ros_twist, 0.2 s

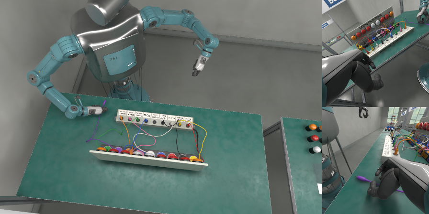R 229 -235 20, -44 42 -80, 69 72 0, 10, tips 17 29 107, 17 65 108, 6 43 74. L 371 400 189, -17 -20 -97, -77 64 0, 10, tips 18 -29 106, 18 -65 107, 6 -44 74. Base. Camera 912 -198 1293, -35 23 -91, 49 87 3

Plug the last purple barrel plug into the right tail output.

right_twist: {linear: {x: -0.033, y: 0.031, z: -0.058}, angular: {x: 0.00, y: 0.00, z: 0.00}}
right_gripper: {position: 0.009}
right_thumb: {thumb_x: 0.000, thumb_y: 0.000, thumb_z: 0.000}
right_index: {index_x: 0.000, index_y: 0.000, index_z: 0.000}
right_middle: {middle_x: 0.000, middle_y: 0.000, middle_z: 0.000}
left_twist: {linear: {x: 0.000, y: 0.000, z: 0.000}, angular: {x: 0.00, y: 0.00, z: 0.00}}
left_gripper: {position: 0.010}
left_thumb: {thumb_x: 0.000, thumb_y: 0.000, thumb_z: 0.000}
left_index: {index_x: 0.000, index_y: 0.000, index_z: 0.000}
left_middle: {middle_x: 0.000, middle_y: 0.000, middle_z: 0.000}
cmd_vel: {linear: {x: 0.000, y: 0.000}, angular: {z: 0.00}}
